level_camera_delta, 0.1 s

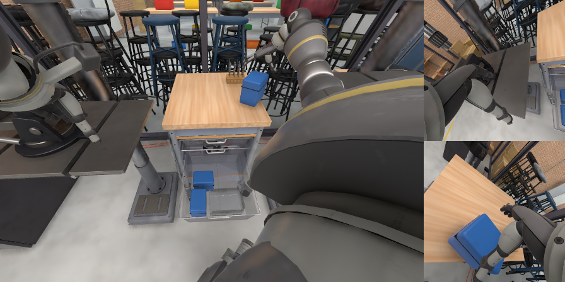R 213 257 671, 5 100 8, -93 2 37, 81, tips 12 -31 89, 18 110 90, 3 111 91, -11 111 88, -26 106 69. L -247 185 212, 3 100 9, 70 4 -71, 81, tips 13 10 103, 18 -89 104, 3 -90 105, -11 -90 102, -24 -88 86. Head -48 47. Camera 1259, 0 73 68, 100 0 0

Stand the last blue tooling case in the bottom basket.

R509505507500500500500t500501500i500500500m500500500r500500500l500500500 E500501
